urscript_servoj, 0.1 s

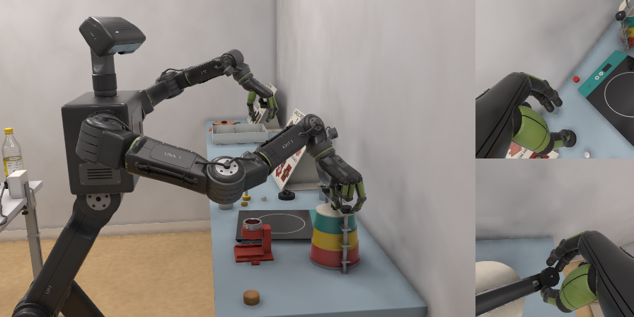R joints 72 18 -57 68 26 -98 72, 655 -190 192, 0 -1 -100, 76 -65 0, 29, tips 14 25 124, 25 69 125, 6 69 125, -10 39 62, -21 39 56. L joints 110 70 -88 106 -89 73 -162, 486 309 341, 0 1 -100, -94 34 0, 35, tips 15 -22 125, 24 -71 125, 6 -71 125, -10 -41 66, -21 -39 59. Torso joints 459. Base. Camera 310 -1429 664, 5 96 -26, 100 -6 -3
servoj([1.2551, 0.3194, -0.9925, 1.1792, 0.4479, -1.7141, 1.2611]) # right
rq_move(177) # right
set_thumb([0.014, 0.025, 0.124]) # right
set_index([0.025, 0.069, 0.125]) # right
set_middle([0.006, 0.069, 0.125]) # right
set_ring([-0.010, 0.039, 0.062]) # right
set_little([-0.021, 0.039, 0.056]) # right
servoj([1.9220, 1.2194, -1.5293, 1.8506, -1.5563, 1.2800, -2.8235]) # left
rq_move(163) # left
set_thumb([0.015, -0.022, 0.125]) # left
set_index([0.024, -0.071, 0.125]) # left
set_middle([0.006, -0.071, 0.125]) # left
set_ring([-0.010, -0.041, 0.066]) # left
set_little([-0.021, -0.039, 0.059]) # left
set_torso([0.459])
set_base([0.000, 0.000, 0.0000])

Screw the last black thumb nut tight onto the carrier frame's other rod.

servoj([1.2215, 0.4672, -0.9770, 1.3098, 0.6458, -1.4602, 0.8541]) # right
rq_move(175) # right
set_thumb([0.015, 0.025, 0.124]) # right
set_index([0.024, 0.069, 0.125]) # right
set_ring([-0.010, 0.039, 0.064]) # right
set_little([-0.021, 0.039, 0.057]) # right
servoj([1.9208, 1.2198, -1.5297, 1.8512, -1.5572, 1.2787, -2.8235]) # left
set_thumb([0.015, -0.021, 0.125]) # left
set_index([0.024, -0.070, 0.125]) # left
set_ring([-0.010, -0.040, 0.066]) # left
set_little([-0.021, -0.039, 0.060]) # left
set_base([0.000, 0.000, -0.0003])
